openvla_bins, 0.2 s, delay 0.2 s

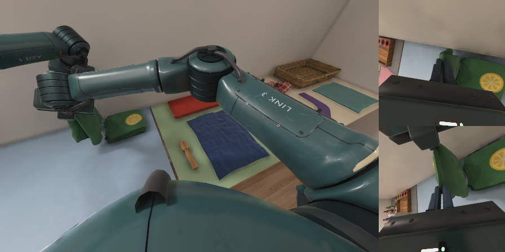R -390 -55 417, -63 8 77, 77 5 63, 7. L -451 -147 497, -59 41 70, 77 4 63, 7. Base. Head -12 48. Camera 508, 0 -67 -74

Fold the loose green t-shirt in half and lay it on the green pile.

134 129 134 128 128 128 14 134 129 133 130 129 127 13 128 128 128 128 128
